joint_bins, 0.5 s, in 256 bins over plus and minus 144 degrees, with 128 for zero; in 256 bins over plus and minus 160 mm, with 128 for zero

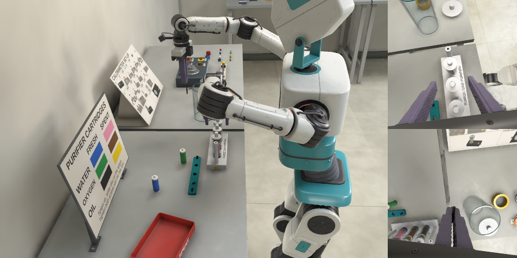R joints 110 30 -96 62 -77 102 -140, 570 -239 254, 0 0 -100, -12 -99 0, 4. L joints 116 21 -110 110 -69 48 -1, 392 -57 164, 5 -42 -91, -99 -13 0, 71. Torso joints 381. Base. Camera 136 1225 995, 22 -80 -55, -97 -23 -6

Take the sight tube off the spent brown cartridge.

128 128 128 128 128 128 128 0 125 127 125 129 124 125 130 95 128 128 128 128
